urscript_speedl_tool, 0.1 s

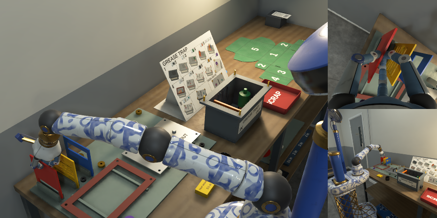R -419 900 926, -33 91 24, 59 0 81, 1, tips 0 -11 146, 6 4 145, -5 4 145. Base. Camera 1057, 0 59 81, 100 1 0

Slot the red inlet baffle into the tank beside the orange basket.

speedl(in_tool([0.039, 0.012, -0.150, 0.00, 0.00, 0.00]), a=5)
rq_move(247)
set_thumb([0.000, 0.000, 0.000])
set_index([0.000, 0.000, 0.000])
set_middle([0.000, 0.000, 0.000])
set_base([0.000, 0.000, 0.00])
